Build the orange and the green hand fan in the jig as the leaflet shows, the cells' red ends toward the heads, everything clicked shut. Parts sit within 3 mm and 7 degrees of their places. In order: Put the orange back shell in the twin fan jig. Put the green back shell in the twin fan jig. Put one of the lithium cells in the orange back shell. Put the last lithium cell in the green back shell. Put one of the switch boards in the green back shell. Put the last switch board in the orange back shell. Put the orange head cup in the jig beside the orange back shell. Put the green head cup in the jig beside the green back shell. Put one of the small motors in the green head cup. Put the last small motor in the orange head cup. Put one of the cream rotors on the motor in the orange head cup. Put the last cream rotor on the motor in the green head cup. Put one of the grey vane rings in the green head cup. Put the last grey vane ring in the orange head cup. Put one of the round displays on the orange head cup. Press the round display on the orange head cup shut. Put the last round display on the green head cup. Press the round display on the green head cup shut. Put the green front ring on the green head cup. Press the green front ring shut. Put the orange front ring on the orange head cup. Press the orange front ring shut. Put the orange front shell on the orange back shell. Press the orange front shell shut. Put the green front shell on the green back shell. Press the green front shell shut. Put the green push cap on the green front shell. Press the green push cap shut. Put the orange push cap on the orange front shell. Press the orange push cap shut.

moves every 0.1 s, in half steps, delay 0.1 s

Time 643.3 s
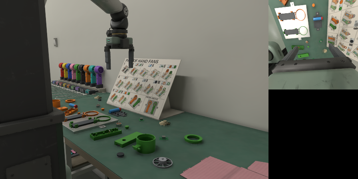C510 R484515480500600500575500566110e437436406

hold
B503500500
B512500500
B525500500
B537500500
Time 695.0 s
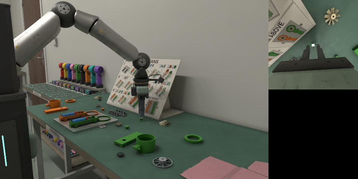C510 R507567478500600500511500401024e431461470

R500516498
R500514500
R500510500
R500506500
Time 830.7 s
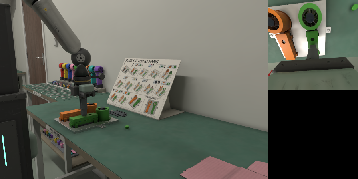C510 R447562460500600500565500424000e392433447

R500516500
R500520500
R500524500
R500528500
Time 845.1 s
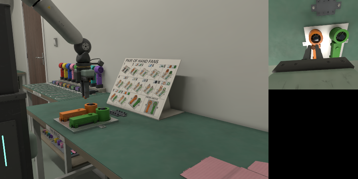C510 R440550491500600501566500425015e386433452

R476536463
R491534482
R498524492
R500514500
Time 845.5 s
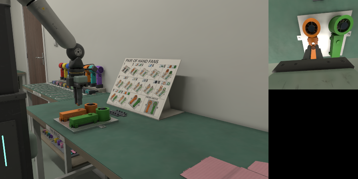C510 R436556483500600500566500425015e384432448

R500506502
hold
R500502500
hold
hold
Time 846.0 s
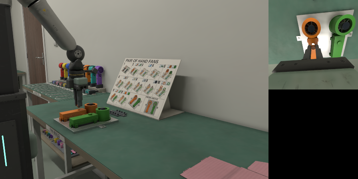C510 R436558483500600500566500425015e385432449

hold
R500506502
R500512502
R500512500
R500510500
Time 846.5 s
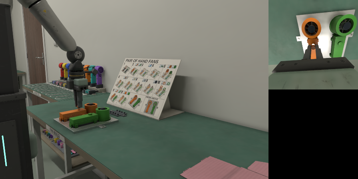C510 R436559484500600500566500425015e386433451

R500508500
R500508500
R500508500
R500508500
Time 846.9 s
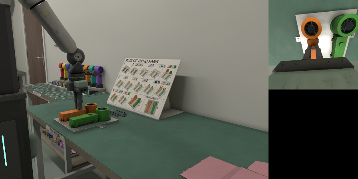C510 R436561484500600500566500425015e387433453

hold
hold
hold
R500502500500500500510
R500502500500500500508
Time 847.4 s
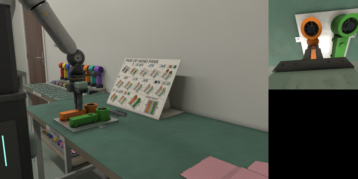C510 R436562484500600500566500425015e387433453

hold
hold
R502496500
R502486500
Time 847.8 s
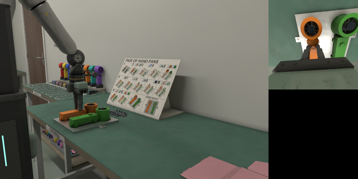C510 R435562484500600500566500425023e387433454

R500484500
R498488500
hold
R500496500
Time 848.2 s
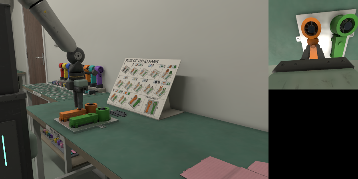C510 R436560484500600500566500425023e386433451

R500498500500500500477
hold
hold
hold
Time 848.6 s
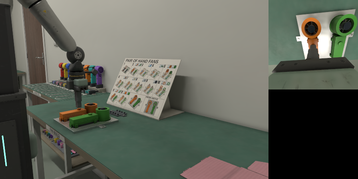C510 R436559484500600500566500425000e386433451

R500502500
R500506500
R500510500
R500512500
R500512500
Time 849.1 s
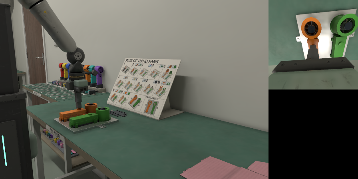C510 R436560484500600500566500425000e386433452

R500516500
R500520500
R500526500
R500528500
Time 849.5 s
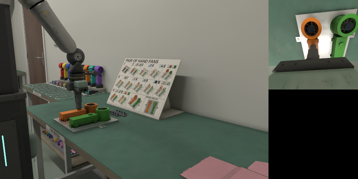C510 R436561484500600500566500425000e387433453

hold
hold
R500514500
R500500500
R500486498
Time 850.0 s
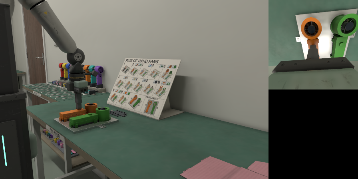C510 R436561484500600500566500425000e387433453

R500472498
R504454494
R509438490
R517426477
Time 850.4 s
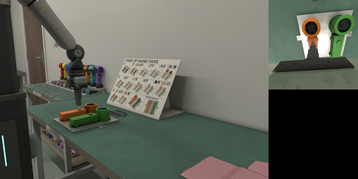C510 R436555483500600500566500425000e384432447

R522422469500500500540
R526430465500500500540
R524444467498502500540
R517464475498502500540
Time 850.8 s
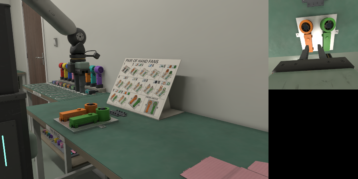C510 R440539477500600501566500425040e380429432

R511478485500500500540
R506490494500498500530
hold
hold
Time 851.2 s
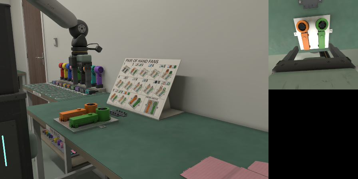C510 R443533473500600500566500425110e379429428

hold
hold
hold
hold
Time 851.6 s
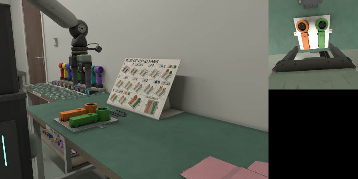C510 R443533473500600500566500425110e379429428

hold
hold
hold
hold
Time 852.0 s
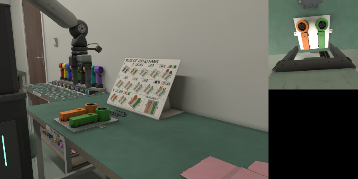C510 R443533473500600500566500425110e379429428

done
